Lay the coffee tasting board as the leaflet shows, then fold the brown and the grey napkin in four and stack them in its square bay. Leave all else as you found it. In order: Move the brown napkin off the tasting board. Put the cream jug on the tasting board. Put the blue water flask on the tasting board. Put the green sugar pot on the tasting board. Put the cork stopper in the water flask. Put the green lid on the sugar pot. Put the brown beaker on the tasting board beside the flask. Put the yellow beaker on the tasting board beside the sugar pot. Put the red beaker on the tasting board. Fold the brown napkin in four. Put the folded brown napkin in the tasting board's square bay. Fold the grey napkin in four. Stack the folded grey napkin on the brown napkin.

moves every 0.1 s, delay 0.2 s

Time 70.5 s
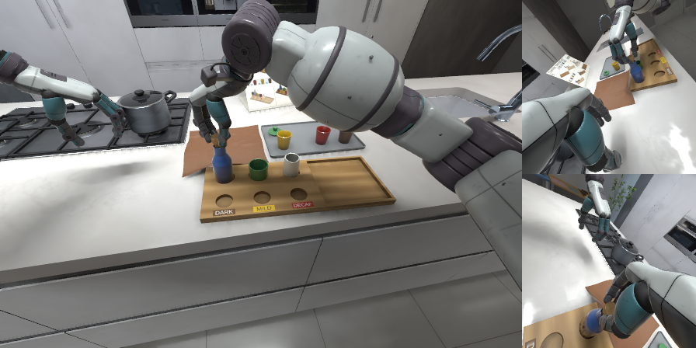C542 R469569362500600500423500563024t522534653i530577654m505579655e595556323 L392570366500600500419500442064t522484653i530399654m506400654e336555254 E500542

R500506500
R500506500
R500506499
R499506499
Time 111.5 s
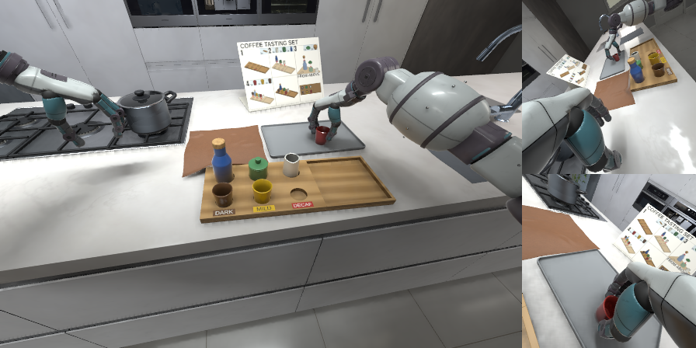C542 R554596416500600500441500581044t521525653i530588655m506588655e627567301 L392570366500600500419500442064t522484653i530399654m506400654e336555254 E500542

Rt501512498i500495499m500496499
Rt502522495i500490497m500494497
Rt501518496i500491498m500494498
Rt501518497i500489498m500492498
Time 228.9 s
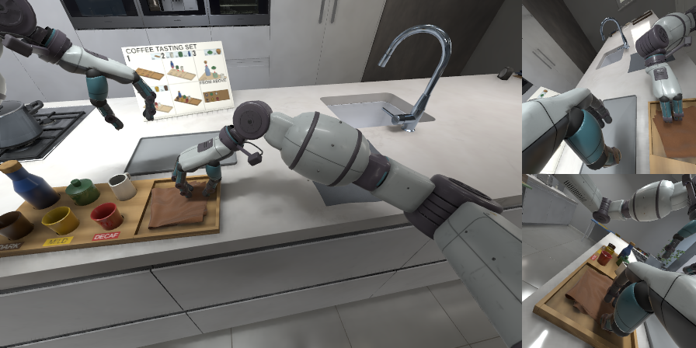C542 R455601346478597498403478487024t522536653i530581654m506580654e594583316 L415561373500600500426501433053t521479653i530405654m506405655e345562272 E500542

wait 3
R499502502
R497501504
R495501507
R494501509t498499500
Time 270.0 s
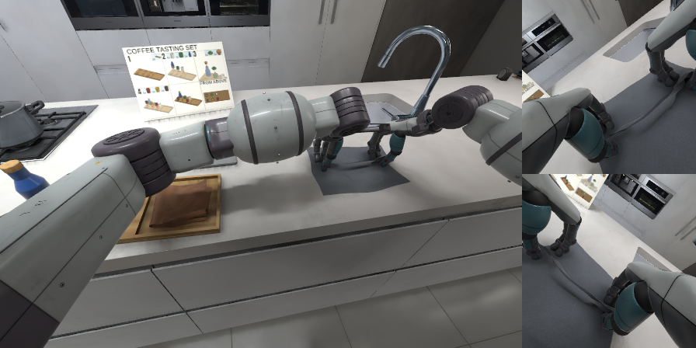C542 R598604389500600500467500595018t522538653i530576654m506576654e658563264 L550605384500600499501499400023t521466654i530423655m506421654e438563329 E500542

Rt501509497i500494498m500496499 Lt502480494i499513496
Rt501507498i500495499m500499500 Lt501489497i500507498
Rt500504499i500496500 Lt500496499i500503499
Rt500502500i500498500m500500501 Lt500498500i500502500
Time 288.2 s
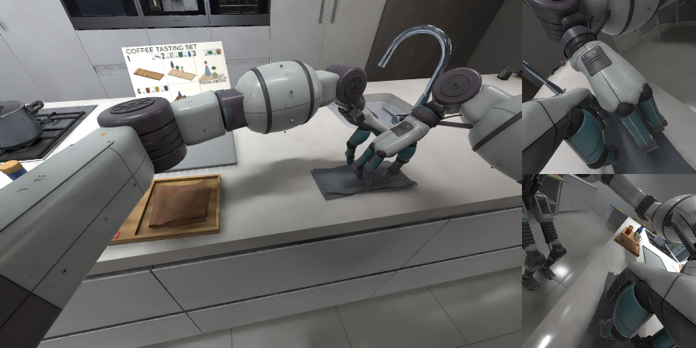C542 R581598358499600500402499482046t522525653i530591655m506591655e654567270 L577597377500600500402500482046t521475653i530409654m506409654e447549331 E500542

hold
R500501500 L500503500
R499508500 L500511500
R499515500500501500500 L500520501
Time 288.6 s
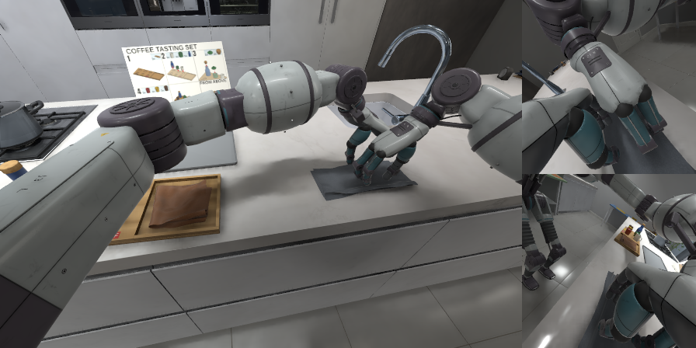C542 R581598358499600500402499482046t522525653i530591655m506591655e654567270 L577597377500600500402500482046t521475653i530409654m506409654e447549331 E500542

R499519500 L501524501
R499517500 L501521501
R499512500 L501514500501500499500
R500507500t500499500 L499508500
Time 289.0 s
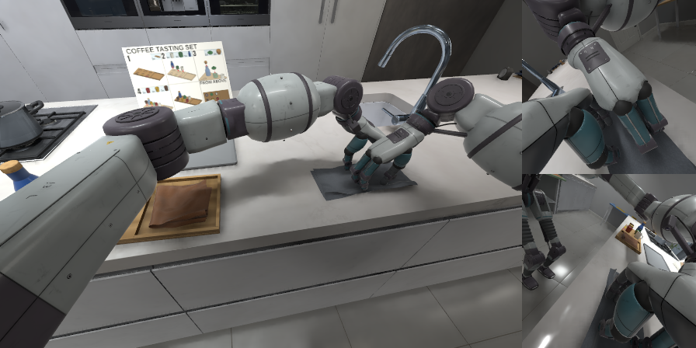C542 R580604358499600500401499483045t522525653i530591655m506591655e653569269 L577605378500600499402500482046t521475653i530409654m506409654e447554330 E500542

Li500499501
R501505501 L500507501t501501501
L501506501499500501500
R501505502i501502500 Lm500499501
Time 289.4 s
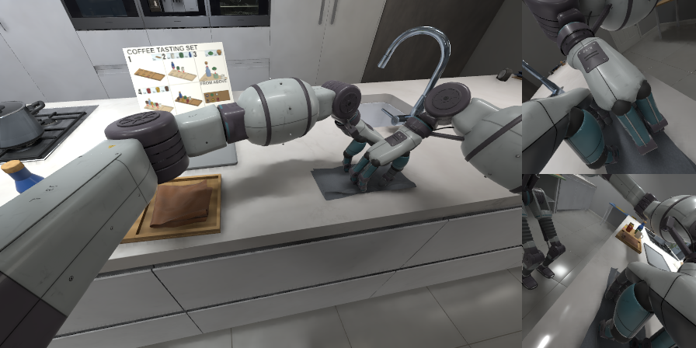C542 R581605359499600500401499483046t521525653i529590654m506591654e654570270 L577606378501600501402501482045t521474653i530409654m506409654e447555331 E500542

Rt500500501 L500506501i500499500
hold
Ri500502501m500501500 Lt501502500i501498500
hold
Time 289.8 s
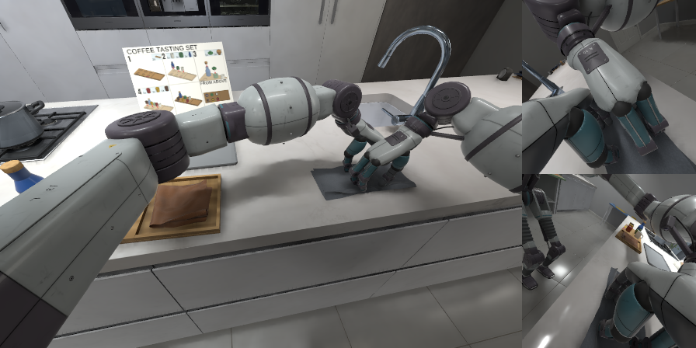C542 R581604359499600500401499483045t521525653i530591654m506591654e654570270 L577605378501600500402501483045t521474653i530410655m506409654e447555331 E500542

Lt502502501
Rt500499500
Rt500503500i500499500m500498500 L500505501t501499500i500501500m500502500
Rt500506500i500495500m500495500 Lt500495500i499505500m500505500
Lt500494500
R500504501t500506500i500495500m500495500 Li500505500m500505500
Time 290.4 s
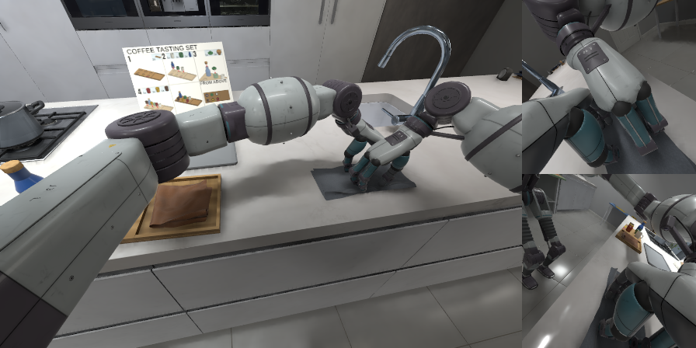C542 R581604358499600500401499483044t521526654i530590655m506591654e653570270 L577605378500600500402500483045t521475653i530409655m506410654e448555331 E500542

Rt500506500i500495500m500495500 Lt500493499i500505500m500505500
R501505501t500506500i500495500m500495500 Lt500493499i500505500m500505500
Rt500506500i500495500m500495500 Li500505500m500505500
Rt500506499i500495500m500495500 Lt501495500i500505500m500505500
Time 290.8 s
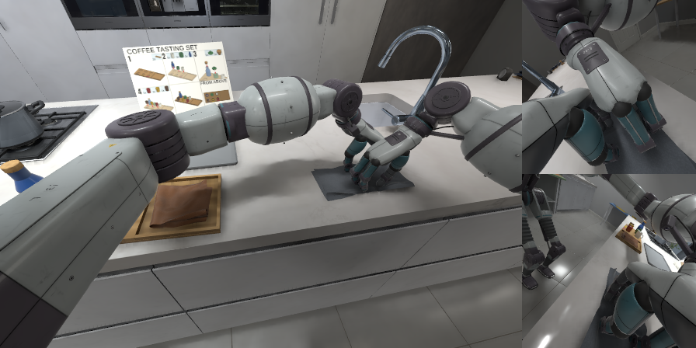C542 R580604358499600500401499483034t521531654i530586655m506585654e654570270 L577605378500600500402500483037t521472654i530415655m506415654e448555331 E500542

Rt500506499i500495500m500495500 L499506501i500505500m500504500
Rt500506500i500495500m500495500 Lt501496500i500505500m500504500
R501504501t500504500i500495500m500495500 Lt500495500i500505500m500504500
Rt500504500i500495500m500495500 L500505501t500495500i500505500m500504500
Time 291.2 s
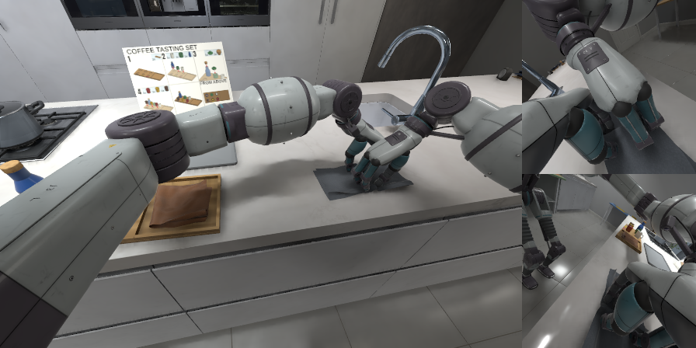C542 R580604358499600500401499483021t521538653i530580655m506579654e653570270 L577605378500600500402500482025t521467653i530421655m506421654e448555331 E500542

R502505501t500505500i500495500m500495500 Lt500494500i500505500m500504500
R501505501499500500500t500505500i500494500m500495500 Lt500493499i500505500m500504500
Rt500505500i500494500m500495500 Lt500492499i500505500m500504500
Rt500506500i500494500m500495500 L501506501500500501500t500492499i500505500m500504500
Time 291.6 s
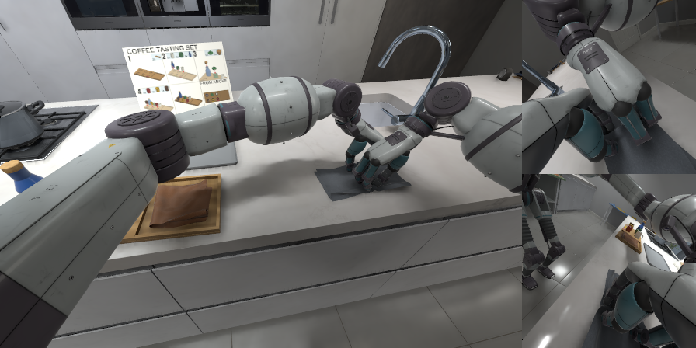C542 R580604358499600500401499483011t521542653i530574655m506573655e654570270 L577605378500600500402500482018t521464654i530426655m506426654e447555331 E500542

R502505501t501507499i500499499m500494499 Lt500494500i500505500m500504500
Rt501503499i500499499m500494500 Lt500495500i500506500m500505500
R501505501m500494499 Lt500494500i500500499m500505500
Rm500494499 L499506502499500500500t500498499i500499499m500505500
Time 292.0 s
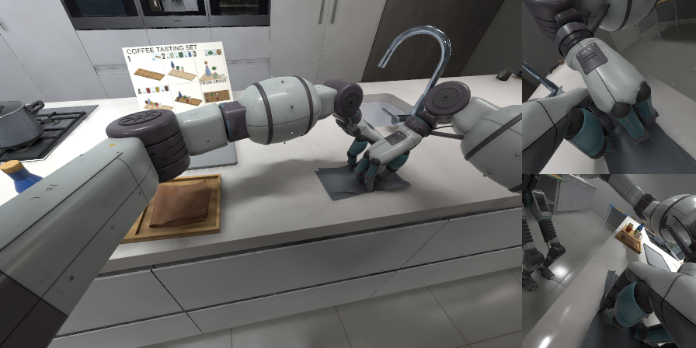C542 R580604358499600499401499483005t520545654i530572656m506568655e653570270 L577605378499600500402500483006t521458654i530432655m506431654e448555331 E500542

R500504501500500500500t501508498i500495499m500498499 Lm500506500
R501504501t502516495i500491497m500497497 Lt500495499i500502500m500501500
R501505501t503523492i499487495m501495496 L499505501t501488497i500507498m500501498
L499505501t502481494i500511496m500502497
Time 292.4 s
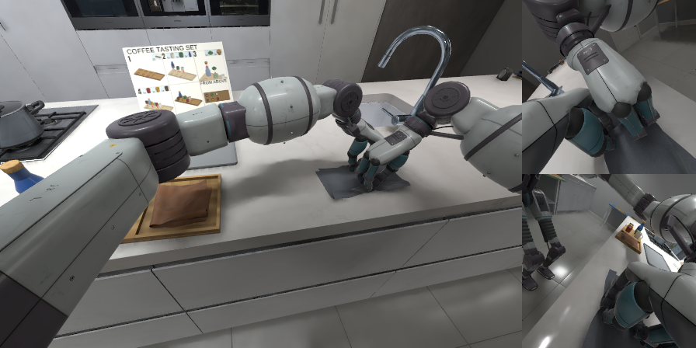C542 R580604358499600499401499483003t520545654i530571655m506564655e653570270 L577605378500600499402500483003t521457654i530431655m506436655e448555331 E500542

Lt502478493i499514495m500505497
Rm500493497 Li499513495
hold
hold
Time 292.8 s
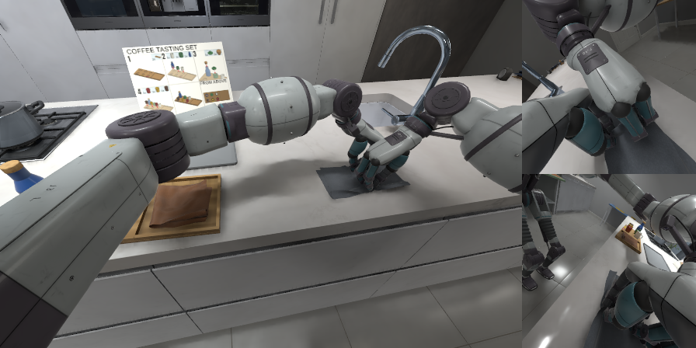C542 R580604358499600499401499483000t520547653i529569654m506566654e653570270 L577605378500600499402500483000t522452653i530433655m506437653e448555331 E500542

hold
R501494501 L500495502
R501484501501499499500 L500485502
R500475501 L500475502501500500500
R499470499 L499470500
R499462499 L499462500e500478502
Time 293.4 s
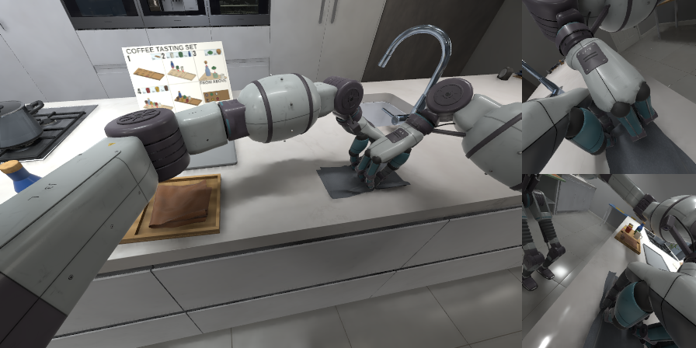C542 R580601358499600500402499483000t519547653i529569654m505566655e653569270 L577603377500600499402499483000t522451653i530432655m506437653e447553330 E500542

R500456499 L500456500e502473502
R500452500 L500451500e502473501
R501451500 L500451500e505473501
R500451500 L500451501e505473500
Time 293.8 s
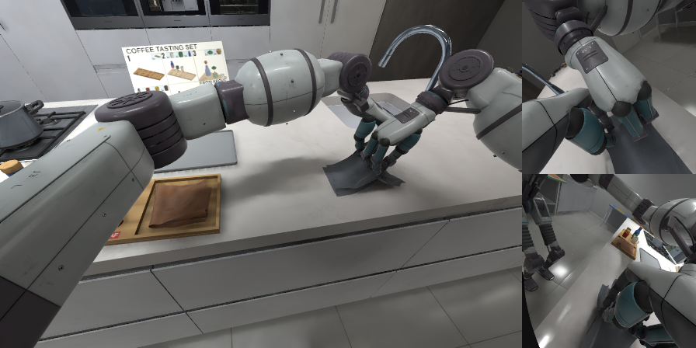C542 R580587358500600501402500482000t519547653i529569654m505566655e653565272 L577588378500600500402500483000t522451653i530432655m506437653e448545331 E500542

R500453500 L500453501e504474499
R500461500 L499461500
R500472500 L500471500
R500486501 L500485501
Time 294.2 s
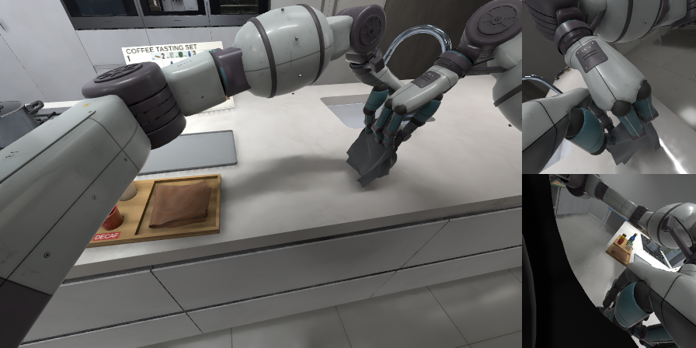C542 R580567358500600500402500482000t519547653i529569654m505566655e651559277 L577568378500600500402500483000t522451653i530432655m506437653e449535331 E500542

R500496501
L500501501
R500500500
hold
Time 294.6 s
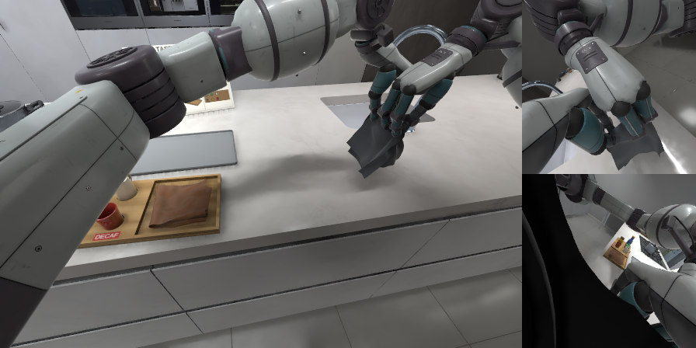C542 R580559358500600500402500482000t519547653i529569654m505566655e650556280 L577560378500600500402500483000t522451653i530432655m506437653e450531331 E500542

hold
R487500497e499498502 L487500497
R473500494e496499506 L473500494
R459500491e494501508 L459499491
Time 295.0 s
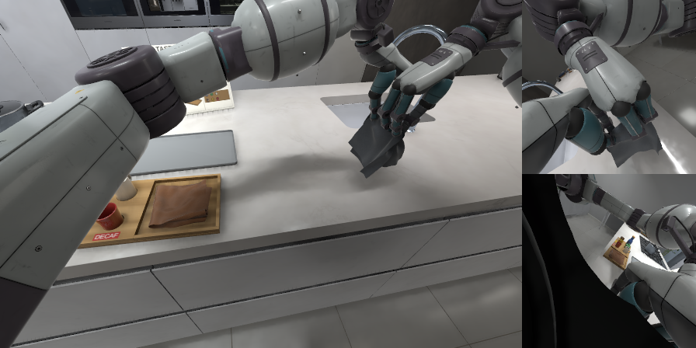C542 R580559358500600500402500482000t519547653i529569654m505566655e650556280 L577560378500600500402500483000t522451653i530432655m506437653e448531331 E500542

R453499489 L453498490
R452499489500501500500 L451498489499501500500e451503495
R453499489 L452499489e454503494
R453500489 L453499489e454503492
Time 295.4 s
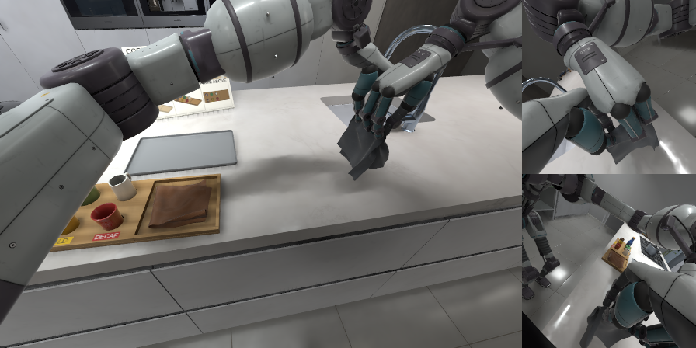C542 R566559355500600500402500482000t519547653i529569654m505566655e647556283 L563560375500600501402500483000t522451653i530432655m506437653e435532330 E500542

R452500489 L453499489e454505490
R452499490500501500500 L452499489e454504488
R451498489 L451498489499501500500e457504487
R452499489 L451498488e457505485
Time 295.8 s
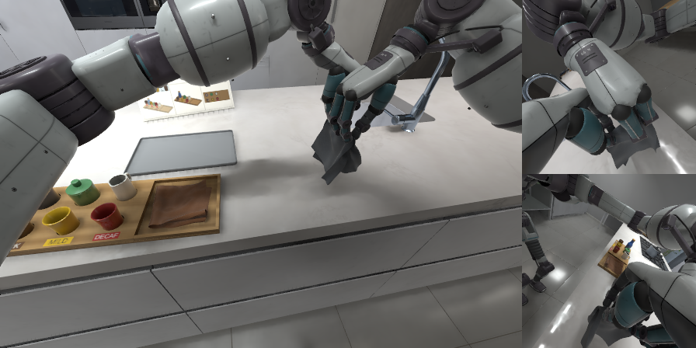C542 R547559350501600500401501483000t519547653i529569654m505566655e641557290 L544560370500600501401500483000t522451653i530432655m506437653e416533327 E500542

R453499489 L452498489e459505484
R453500489500501501500 L452500489e459504482
R452500490 L452499489499501501500
R452499489 L452498489
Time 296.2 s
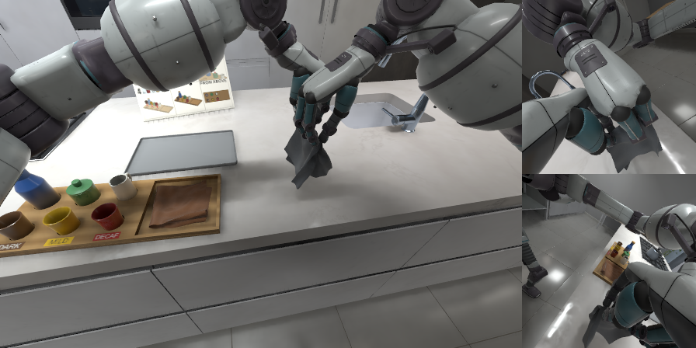C542 R525558345501600500401501484000t519547653i529569654m505566655e630558301 L522559365500600501401500484000t522451653i530432655m506437653e394536319 E500542

R452499489 L453499488
R453499489 L452499488e462503476
R453499490500501501500 L452499489499501500500e462502474
R452499489e470495520 L452498489e464502473
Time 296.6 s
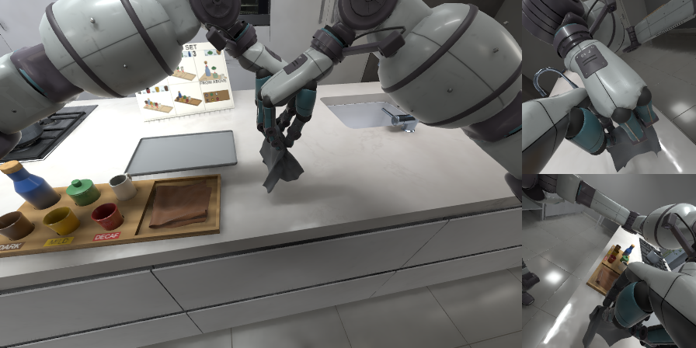C542 R508558341501600500401501485000t519547653i529569654m505566655e622558308 L506559361500600500401500485000t522451653i530432655m506437653e382538313 E500542

R452500489 L453499489e467503473
R452499489 L453498489e467502471
R454499489 L454499489
R461500491500501500500 L461499491500501501500
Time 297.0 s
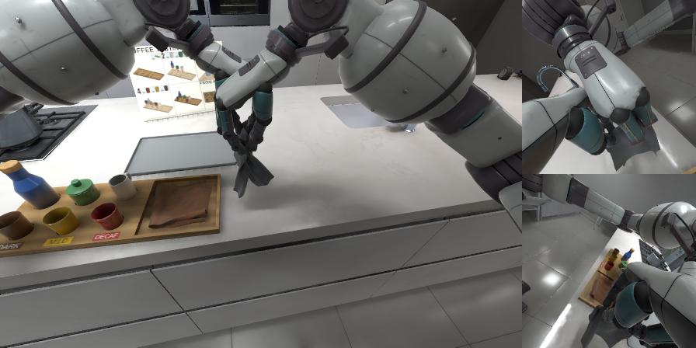C542 R489558337501600500401501486000t519547653i529569654m505566655e609556316 L486558356500600500401500486000t522451653i530432655m506437653e367539301 E500542

R470499493 L470499493
R484499497 L484499497
R496500499 L495500499
L502500500499500500500
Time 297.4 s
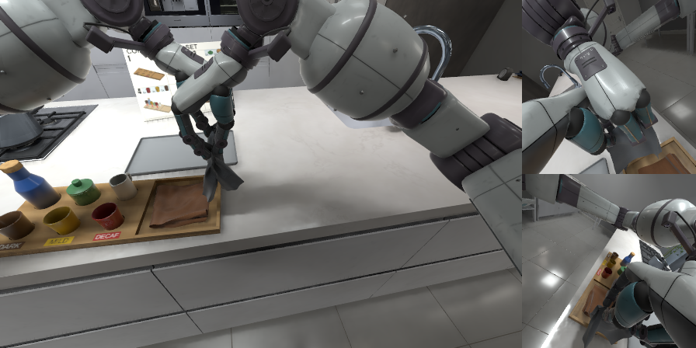C542 R472558333501600500401501487000t519547653i529569654m505566655e595554323 L469558352500600501401500486000t522451653i530432655m506437653e356540290 E500542

hold
R500500500
hold
hold
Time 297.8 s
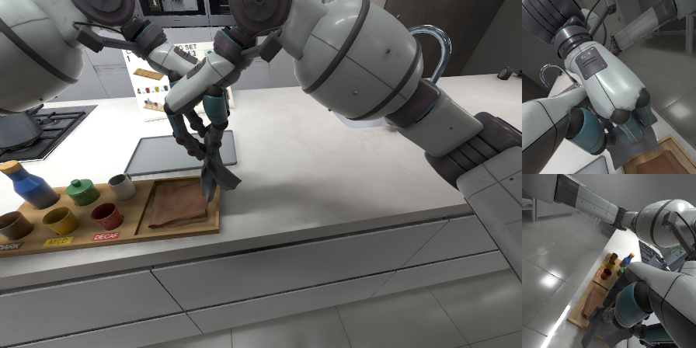C542 R471558333501600500401501487000t519547653i529569654m505566655e595554323 L469557352500600500401500486000t522451653i530432655m506437653e356540290 E500542

hold
hold
hold
R497511499500500501500 L497511499
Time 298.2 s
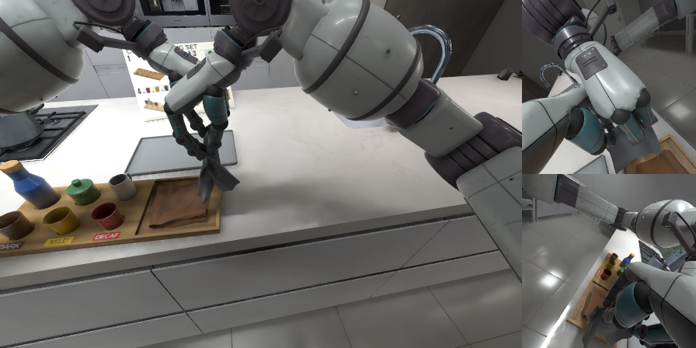C542 R471558333501600500401501487000t519547653i529569654m505566655e595554323 L469557352500600500401500486000t522451653i530432655m506437653e356540290 E500542

R493522498 L493522498
R487530498 L486530497e489511486
R481529498501500501500 L481529498e486510482
R477527497 L476528497e485509480
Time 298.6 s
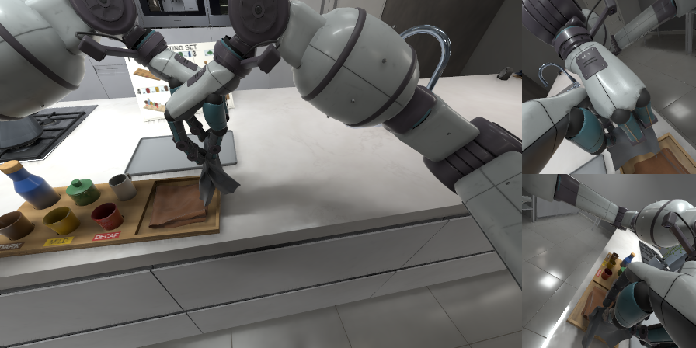C542 R470562332500600500401500487000t519547653i529569654m505566655e595557323 L468562352500600500401500486000t522451653i530432655m506437653e355543289 E500542

R475526496 L475526496e485509479
R474524496500500500500 L474524496e485508478
R474524496 L474523497e486508478
R474525496 L473525497e486506478
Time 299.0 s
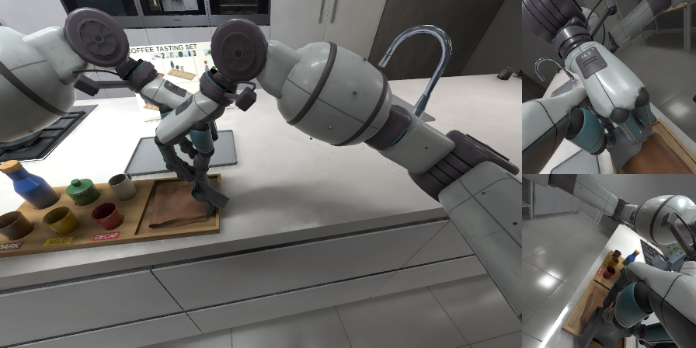C542 R460574331499600500401499487000t519547653i529569654m505566655e588564324 L458574350500600500401500487000t522451653i530432655m506437653e348547278 E500542

R474524497 L474524497
R474524497e481509503 L474524496
R474523496 L474523496
R474524496 L474523496
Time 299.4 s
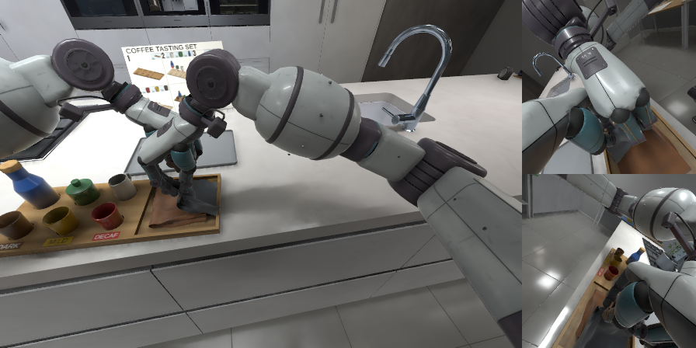C542 R451583330500600500401500487000t519547653i529569654m505566655e581568325 L448583349500600500401500486000t522451653i530432655m506437653e343549271 E500542

R474524496 L475523497
R478521497 L477520498
R482517498 L482517498
R490509499 L490510499
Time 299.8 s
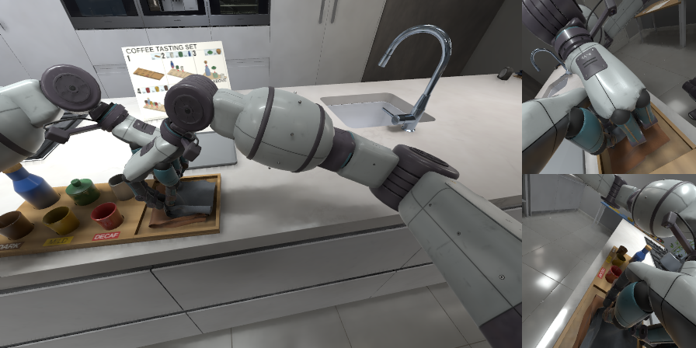C542 R440592328500600500401500487000t519547653i529569654m505566655e573572326 L438592347500600500401500486000t522451653i530432655m506437653e339551263 E500542

hold
hold
hold
hold
